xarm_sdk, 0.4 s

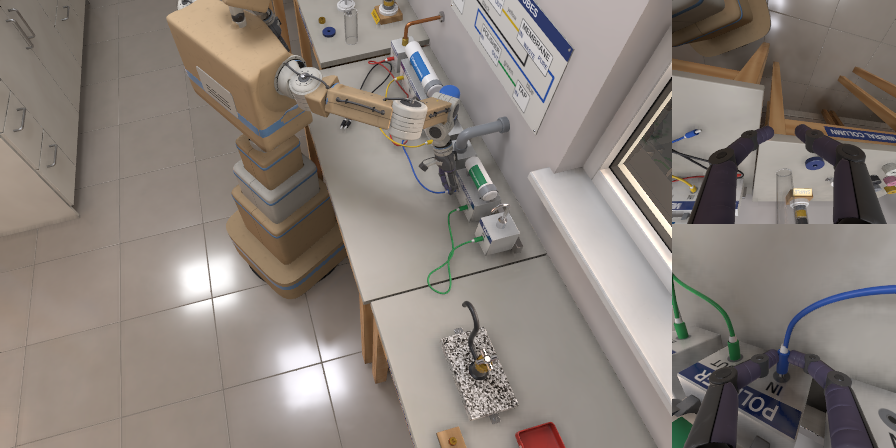R 273 -644 49, -8 -39 -92, 40 83 -39, 7, tips 0 -13 144, 0 11 145. L 316 243 125, 32 -4 -95, 25 97 4, 24, tips 0 21 146, 0 -19 146. Base. Camera -566 -1098 1328, 32 42 -85, 73 -69 -6
right.set_servo_cartesian([272.8, -644.3, 49.0, -157.2, 4.9, 156.5])
right.set_gripper_position(48)
right.move_thumb(0.0, -12.7, 144.2)
right.move_index(0.0, 11.0, 144.7)
left.set_servo_cartesian([315.9, 242.9, 125.5, 177.3, 18.4, 164.4])
left.set_gripper_position(159)
left.move_thumb(0.0, 20.8, 145.7)
left.move_index(0.0, -19.4, 146.2)
base.move(0.0, 0.0, 0.0)

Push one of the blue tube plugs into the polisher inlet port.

right.set_servo_cartesian([288.6, -649.5, 50.6, -157.2, 5.3, 156.7])
right.set_gripper_position(0)
right.move_thumb(0.0, 18.8, 124.4)
right.move_index(0.0, -32.9, 110.0)
left.set_servo_cartesian([316.1, 243.2, 125.2, 177.3, 18.3, 164.4])
left.set_gripper_position(162)
left.move_thumb(0.0, 21.0, 145.8)
left.move_index(0.0, -19.7, 146.3)
base.move(-0.1, 0.0, 0.0)
